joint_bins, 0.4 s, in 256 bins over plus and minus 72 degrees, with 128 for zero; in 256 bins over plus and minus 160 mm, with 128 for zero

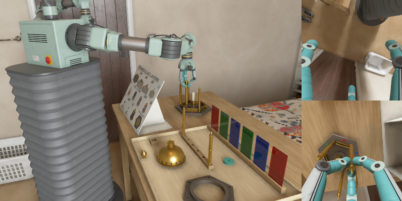R joints 68 69 -70 87 -132 108 64, 469 -496 966, 0 0 -100, -14 99 0, 6, tips 0 -11 146, 9 5 146, -11 6 146. L joints 117 43 -91 114 -106 120 -136, 410 189 1204, 0 0 -100, -98 -22 0, 142, tips 0 82 147, 71 -41 147, -71 -41 147. Torso joints 437. Base. Camera -714 -1067 1371, 77 53 -35, 56 -83 -4

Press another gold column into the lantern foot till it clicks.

126 125 128 126 128 126 129 23 128 128 128 128 128 128 128 128 128 128 128 128 128 128 128 128 255 128 128 128 128 128 128 128 128 128 128 128 128 128
